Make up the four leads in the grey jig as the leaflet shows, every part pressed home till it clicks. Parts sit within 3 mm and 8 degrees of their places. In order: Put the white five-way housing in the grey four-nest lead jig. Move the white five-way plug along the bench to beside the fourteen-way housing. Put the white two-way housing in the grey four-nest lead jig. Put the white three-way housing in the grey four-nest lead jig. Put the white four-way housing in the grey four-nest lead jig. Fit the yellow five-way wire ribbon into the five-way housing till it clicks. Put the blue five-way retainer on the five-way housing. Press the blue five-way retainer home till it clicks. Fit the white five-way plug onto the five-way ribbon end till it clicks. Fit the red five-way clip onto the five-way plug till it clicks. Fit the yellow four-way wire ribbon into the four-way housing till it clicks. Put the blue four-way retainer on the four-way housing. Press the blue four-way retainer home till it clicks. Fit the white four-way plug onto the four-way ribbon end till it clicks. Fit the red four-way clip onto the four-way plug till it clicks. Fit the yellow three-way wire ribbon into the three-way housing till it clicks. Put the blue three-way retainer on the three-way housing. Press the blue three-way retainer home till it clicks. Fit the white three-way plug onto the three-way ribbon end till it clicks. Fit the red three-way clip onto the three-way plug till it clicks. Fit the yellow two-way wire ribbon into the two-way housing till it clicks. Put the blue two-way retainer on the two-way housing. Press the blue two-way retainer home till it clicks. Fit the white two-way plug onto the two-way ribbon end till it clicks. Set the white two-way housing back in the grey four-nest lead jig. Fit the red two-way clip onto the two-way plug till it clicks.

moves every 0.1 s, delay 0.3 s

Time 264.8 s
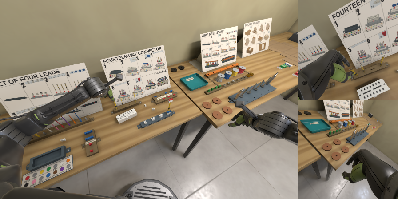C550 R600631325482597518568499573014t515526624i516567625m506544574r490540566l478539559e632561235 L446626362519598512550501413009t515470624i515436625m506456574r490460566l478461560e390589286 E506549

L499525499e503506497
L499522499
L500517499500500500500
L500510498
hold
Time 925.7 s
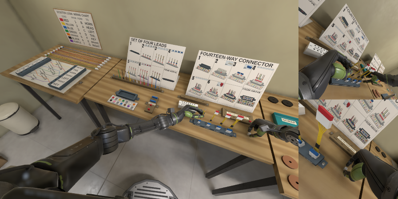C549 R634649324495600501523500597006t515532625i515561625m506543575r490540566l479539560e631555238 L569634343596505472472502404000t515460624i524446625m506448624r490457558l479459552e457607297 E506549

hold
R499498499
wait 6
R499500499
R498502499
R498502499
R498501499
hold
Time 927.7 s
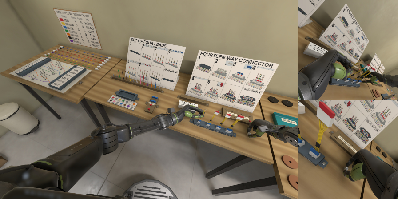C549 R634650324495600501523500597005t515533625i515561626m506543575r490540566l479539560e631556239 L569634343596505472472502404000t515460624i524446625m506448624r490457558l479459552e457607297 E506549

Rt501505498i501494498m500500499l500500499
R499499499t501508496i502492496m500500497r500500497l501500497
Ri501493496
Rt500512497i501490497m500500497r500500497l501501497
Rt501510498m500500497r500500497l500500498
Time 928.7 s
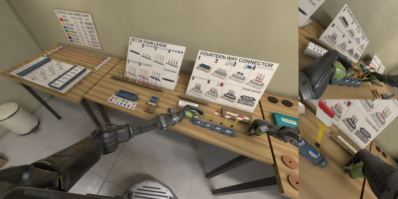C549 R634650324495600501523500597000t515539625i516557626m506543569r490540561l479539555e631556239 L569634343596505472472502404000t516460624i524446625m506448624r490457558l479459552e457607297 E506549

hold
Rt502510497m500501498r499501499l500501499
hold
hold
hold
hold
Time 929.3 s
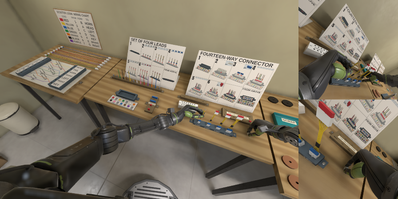C549 R634650324495600501523500597000t515538625i516557626m506544565r490541558l478541552e631556239 L569634343596505472472502404000t516460624i524446625m506448624r490457558l479459552e457607297 E506549

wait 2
R498487499
R497475500
R494464503500501500500
R490457507500502500500
R483455511500503500500
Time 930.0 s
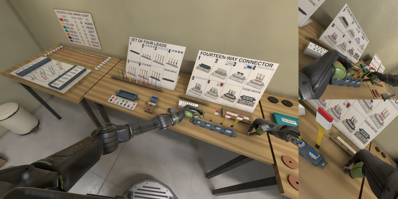C549 R634647324495600501523500597000t515538625i516557626m506545564r490542558l478541552e631555237 L569634343596505472472502404000t516460624i524446625m506448624r490457558l479459552e457607297 E506549

R476457514500504500500
R470462515500504500500
R464467515500503500500
R459473514501503500500
R455479513501504500500t503511497r500501499e499494524
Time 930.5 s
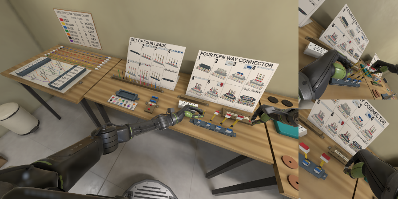C549 R624623331496600502529499596000t515538625i516556626m506545564r490542558l478541552e632552233 L569634343596505472472502404000t516460624i524446625m506448624r490457558l479459552e457607297 E506549

R453484513500504499500e495494529
R451488512500504499500e494494533
R450492509500504500500e492497535
R450493508500504500500e490496536
R450495506500504500500e487496538
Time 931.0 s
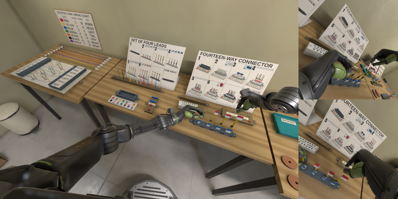C549 R603614337496600503535498594000t516539625i516557626m506545564r490542557l478541552e631550243 L569634343596505472472502404000t516460624i524446625m506448624r490457558l479459552e457607297 E506549

R450495505500505500500e484496540
R456499503500504499500e483499537
R465505502500503499500e483502531
R480511500500502500500e491505517
R493513499e497506506
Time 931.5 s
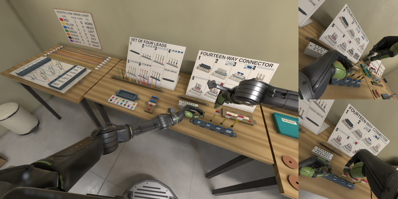C549 R577610341497600504542498591000t516539625i516557626m506545564r490542557l478541552e625548263 L569634343596505472472502404000t516460624i524446625m506448624r490457558l479459552e457607297 E506549

R499507499
hold
hold
hold
R499499499
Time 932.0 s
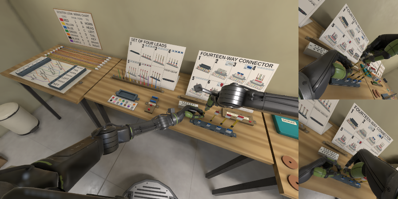C549 R570616342497600504545498589000t516539625i516557626m506545564r490542557l478541552e620550272 L570634343596505472472502404000t516460624i524446625m506448624r490457558l479459552e457607296 E506549

hold
hold
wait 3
Rt500511497
hold
hold
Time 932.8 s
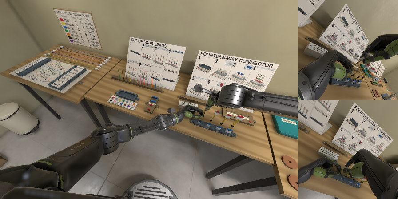C549 R570616342497600504545498590000t516539625i516557626m506545564r490542557l478541552e620550272 L569634343596505472472502404000t516460624i524446625m506448624r490457558l479459552e457607296 E506549

hold
hold
Lt499494498m500502499
hold
hold
hold
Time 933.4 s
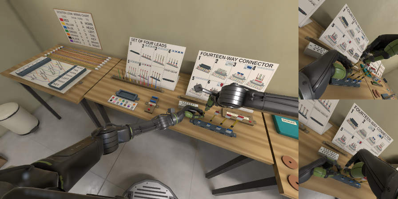C549 R570616342497600504545498590000t515539626i516557626m506545564r490542557l478541552e620550272 L569634343596505472472502404000t516460624i524446625m506448624r490457558l479459552e457607296 E506549

hold
R499500501498499501500
R500500502496498501500
R500500502497498501500
R499499501498498501500
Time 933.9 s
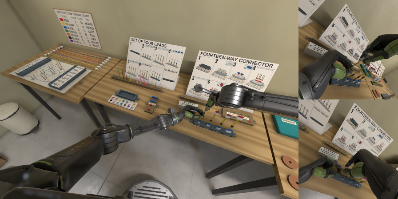C549 R570616342497600503544499590000t515539626i516557626m506545564r490542557l478541552e620550272 L569634343596505472472502404000t515460624i524446625m506447624r490457558l479459552e457607296 E506549

R499499500t502511496i501490497
hold
hold
hold
hold
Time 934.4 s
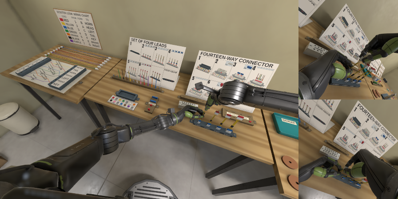C549 R570617343495600499542503591000t516539625i516557627m506545564r490542557l478541552e620549272 L569634343596505472472502404000t515460624i524446625m506447624r490457558l479459552e457607296 E506549

hold
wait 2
R499499497504496499500
R498500495507493497500
R498499496505495498500
R499499498502498499500
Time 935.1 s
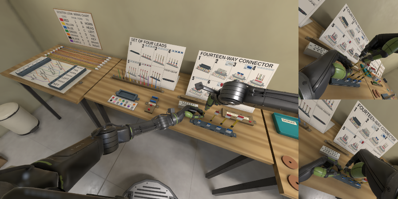C549 R570617343495600500541502591000t516540625i516558627m506545564r490542557l478541552e620549272 L569634343596505472472502404000t515460624i524446625m506447624r490457558l479459552e457607296 E506549

hold
hold
hold
hold
Rt501509497i502488496 Lt501494498m500503499
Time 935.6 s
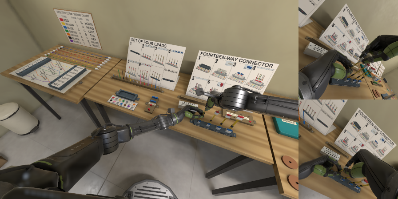C549 R570617342498600505535496594000t516540625i516558627m506545564r490542557l478541552e622550269 L569634343596505472472502404000t515460624i524446625m506447624r490457558l479459552e457607296 E506549

hold
hold
hold
hold
hold
hold
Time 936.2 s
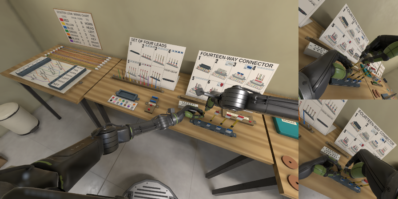C549 R570617342498600505535496594000t516539625i516557626m506545564r490542557l478541552e622550269 L569634343596505472472502404000t515460624i524446625m507447625r490457558l479459552e457607296 E506549

hold
hold
hold
hold
hold
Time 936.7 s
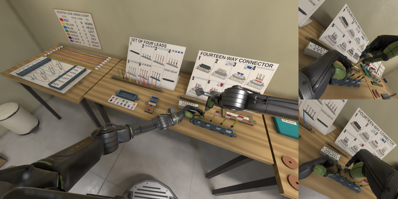C549 R570617342498600505535496594000t516539625i516557626m506545564r490542557l478541552e622550269 L569634343596505472472502404000t515460624i524446625m507447625r490457558l479459552e457607296 E506549

hold
hold
hold
hold
hold
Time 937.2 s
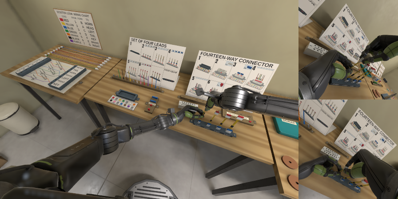C549 R570617342498600505535496594000t516539625i516557626m506545564r490542557l478541552e622550269 L569634343596505472472502404000t515460624i524446625m507447625r490457558l479459552e457607296 E506549

hold
hold
hold
hold
hold
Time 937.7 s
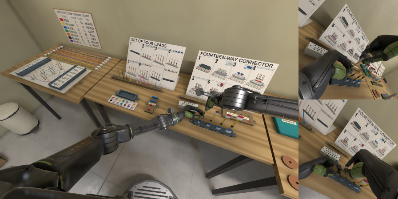C549 R570617342498600505535496594000t516539625i516557626m506545564r490542557l478541552e622550269 L569634343596505472472502404000t515460624i524446625m507447625r490457558l479459552e457607296 E506549

Lt502494498m499504498
hold
hold
hold
hold
hold
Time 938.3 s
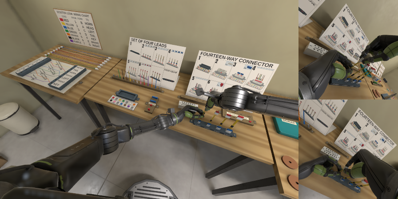C549 R570617342498600505535496594000t516539625i516557626m506545564r490542557l478541552e622550269 L569634343596505472472502404000t516460624i524446625m506447624r490457558l479459552e457607296 E506549

hold
hold
Lt499494498
hold
hold
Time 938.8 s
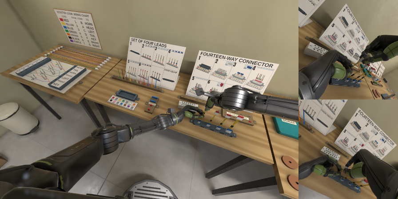C549 R570617342498600505535496594000t516539625i516557626m506545564r490542557l478541552e622550269 L569634343596505472472502404000t517460624i524446625m506448624r490457558l479459552e457607296 E506549

R499498500499500500500
R499498501498500501500
R499498501
hold
Rt500510497
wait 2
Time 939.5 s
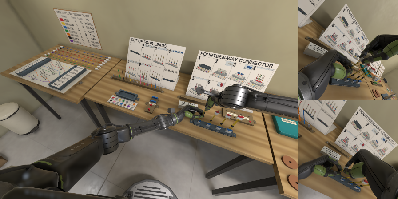C549 R570617342497600503535498594000t516539625i516557626m506545564r490542557l478541552e622550270 L569634343596505472472502404000t516460624i524446625m506447624r490457558l479459552e457607296 E506549

hold
hold
hold
R499500499500503500500
R499500499500505500500
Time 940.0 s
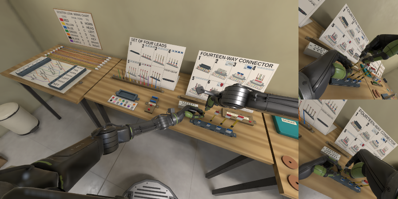C549 R570617342497600503535498594000t515538625i516557626m506545564r490542557l478541552e622550270 L569634343596505472472502404000t516460624i524446625m506447624r490457558l479459552e457607296 E506549

R499500499
R499500499
R499501499
hold
hold
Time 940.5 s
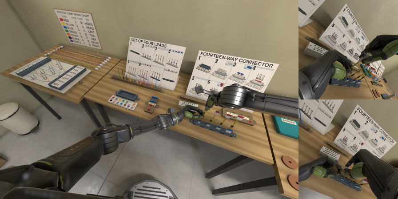C549 R570617342497600504539498592000t515538625i516557626m506545564r490542557l478541552e621550271 L569634343596505472472502404000t516460624i524446625m506447624r490457558l479459552e457607296 E506549

hold
hold
hold
R499500499 Lt498494498
hold
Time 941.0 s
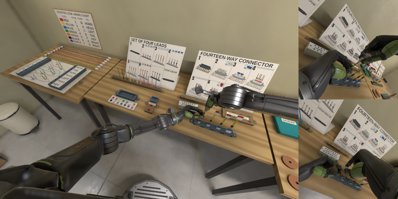C549 R570618342497600504539498592000t515538625i516557626m506545564r490542557l478541552e621551271 L569634343596505472472502404000t516460624i524446625m506448624r490457558l479459552e457607296 E506549

hold
hold
hold
hold
hold
hold
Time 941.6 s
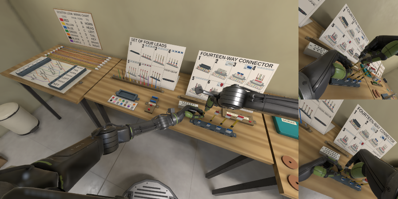C549 R570618342497600504539498592000t515538625i516557626m506545564r490542557l478541552e621551271 L569634343596505472472502404000t515460624i524446625m506448624r490457558l479459552e457607296 E506549

R499500499
R499500498501500499500
R498500498503500499500t502511497
R498500497503500499500
R499500497502500499500
R499500497502500499500
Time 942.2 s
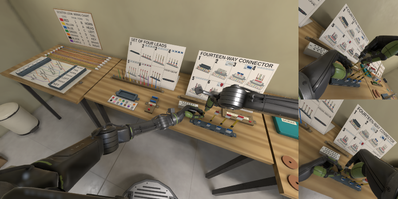C549 R570618342497600505539497592000t515539625i516557626m506545564r490542557l478541552e621551271 L569634343596505472472502404000t515460624i524446625m506447624r490457558l479459552e457607296 E506549

R499500498 Lt500494498
hold
hold
hold
hold
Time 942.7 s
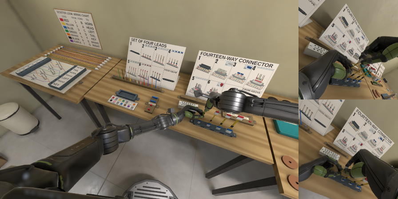C549 R570618342498600508539493592000t515539625i516557626m506545564r490542557l478541552e621552270 L569634343596505472472502404000t515460624i524446625m506447624r490457558l479459552e457607296 E506549

hold
R500500499500500501500
R500500499501500503500
hold
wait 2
Rt501510497i501490497
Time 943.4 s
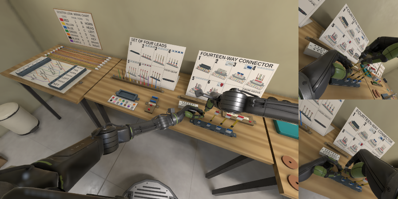C549 R570618342496599509539493592000t515539625i516557626m506545564r490542557l478541552e622552269 L570634343596505472472502404000t515460624i524446625m506447624r490457558l479459552e457607296 E506549

Rt501508498i501492498m500500501r500500501l501500501
R500501499t501507498m500500502r500499502l501499502
Rt501506498i501493498m500499503r500499503
R500502499m500499503l500499502
R499503499t501505498m500500503r500500502l500499502
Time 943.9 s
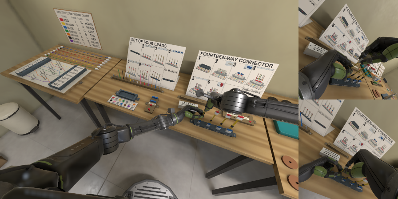C549 R570618342495599509539493592000t515539625i516557627m506545565r490542558l479541552e622552269 L569634343596505472472502404000t515460624i524446625m506447624r490457558l479459552e457607296 E506549

Ri501494498r500500502
R499502499t500505499m500500502l500500502
Rr500499502
Rm500500502 Lt501494498
Ri501495499
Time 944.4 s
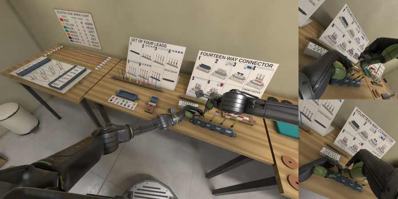C549 R570619342495599509539493592000t516538625i516557626m506544569r490541561l478540555e622552269 L569634343596505472472502404000t515460624i524446625m506447624r490457558l479459552e457607296 E506549

Rm500500501
Rt500507498i501493498l501500501
Rt501511496i502488496m500500499r500501499l501500500
Rt501513495i502486495m500500497r500500497l501501498
Rr500500497
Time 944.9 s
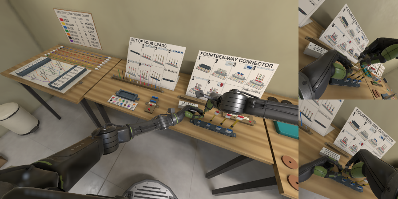C549 R570619342495599509539493592000t516538625i516557627m506544571r490540563l478540557e622552269 L569634343596505472472502404000t516460624i524446625m506448624r490457558l479459552e457607296 E506549

Rm500500497r500500497l500500498
Rm500500497r500501497l500500498
hold
Rm500500497r500501498l500501498
hold
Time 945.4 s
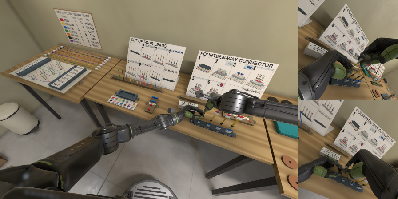C549 R570619342495599509539493592000t516539625i516556626m506544568r490541560l479540554e622553269 L569634343596505472472502404000t516460624i524446625m506448624r490457558l479459552e457607296 E506549

hold
Rm500501498r500501498l500501498
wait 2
R500501498t500510497i502489497
Rt500509497i502491497m500500501r499500501l501499501
R500501498t500507498m500499502r500500502l501499502
Rt500506499i501492498m500499503r500499503l501499503
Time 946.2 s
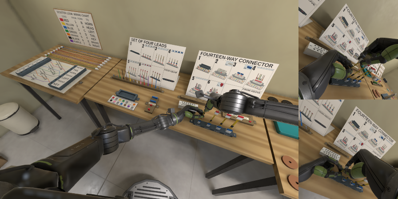C549 R570619342495599509539493592000t516539625i516556626m507545563r490543556l478542551e622553269 L569634343596505472472502404000t516460624i524446625m506448624r490457558l479459552e457607296 E506549

R500502498i501493498m500499504r500499503l500499503
Rt500506498m500500504r500499503l500499503
R499503498t500505498i501494498m500500503r500499503
Ri500494498m500500503l501499502
Rt500505499r500500502
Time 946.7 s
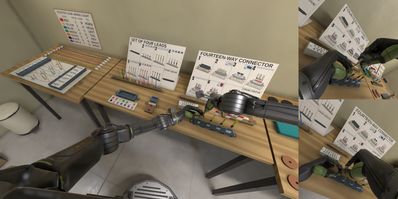C549 R570619342495599509539493592000t516538625i516557627m507544566r490542559l479541554e622553269 L570634343596505472472502404000t516460624i524446625m506448624r490457558l479459552e457607296 E506549

R500502499i500495499
Rm500500501r500500502l500500501
hold
Rm500500501l500500501
Rt500504499
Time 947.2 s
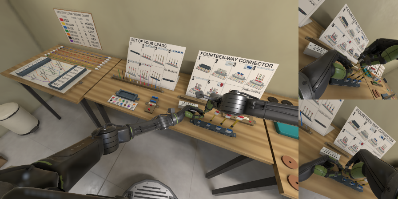C549 R570620341495599509539493592000t516538625i516557627m507544570r490541562l479539556e622553269 L570634343596505472472502404000t516460624i524446625m506448624r490457558l479459552e457607297 E506549

hold
hold
hold
Rt500509497i501490497
Rt501513496i503486495m500500498r500500497l500500498
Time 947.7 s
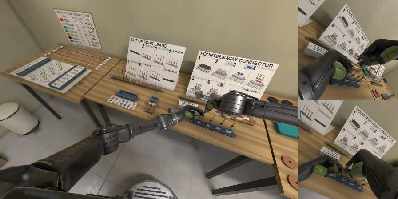C549 R570620341495599509539493592000t515538625i516557627m507544571r490541564l479539558e622553269 L569634343596505472472502404000t516460624i524446625m506448624r490457558l479459552e457607296 E506549

Rm500500497
Rm500500497l501501498
Rm500500497r500500497l501501498
hold
Rm500500497r500501497l500500498
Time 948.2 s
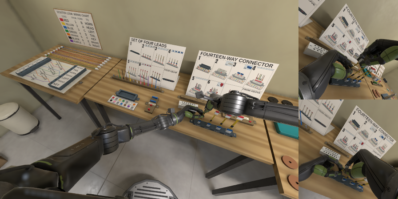C549 R570620341495599509539493592000t515538625i517556626m507544569r490541561l478540556e622553269 L569634343596505472472502404000t516460624i524446625m506448624r490457558l479459552e457607296 E506549

hold
Ri501487495m500500497r500501498l500500498
R500500499501500503500
R500500499502500505500
R501500498503501506500m500501499r499501499l500501499
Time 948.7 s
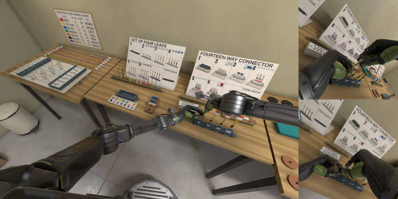C549 R570620341495599509539493592000t515538625i517556626m507544565r490541558l479540553e622553269 L569634343596505472472502404000t516460624i524446625m506448624r490457558l479459552e457607296 E506549

R500500498503500507500 Lt499494498i499504499m500503499
R500500498502500507500
R500500499502500506500
R500500499t502514496
R500500499501500501500
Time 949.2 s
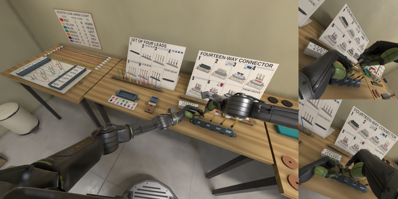C549 R570620341485598513540494592000t515538625i517556626m507545563r490542556l478541551e624554264 L569634343596505472472502404000t515460624i524446626m506448625r490457558l479459552e457607296 E506549

R499499499
hold
hold
hold
hold
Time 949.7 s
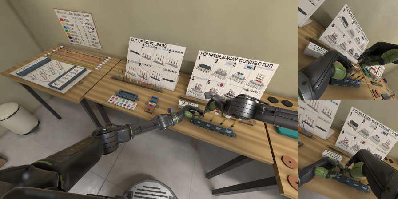C549 R570620341481597515540494591000t515539625i517556626m507545563r490542556l478541551e626555262 L569634343596505472472502404000t515460624i524446626m506448625r490457558l479459552e457607296 E506549

hold
Rt503514495i502486495
Ri502485495
Rt502515495
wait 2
R499501499t502516494i503483494
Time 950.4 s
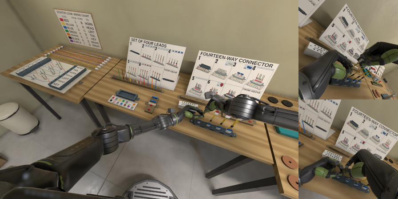C549 R571620341481597515540494591000t516539625i516557627m507545563r490542556l478541551e626555262 L569634343596505472472502404000t515460624i524446626m506448625r490457558l479459552e457607296 E506549

Rt502517493i503482493
R498502499
hold
R499502499t502517494
Re499498502
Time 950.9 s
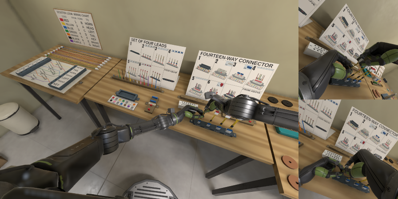C549 R571620341481597515540494591000t516540625i518557627m507545563r490542556l478541551e626555262 L569634343596505472472502404000t515460624i524446626m506448625r490457558l479459552e457607296 E506549

hold
hold
hold
hold
hold
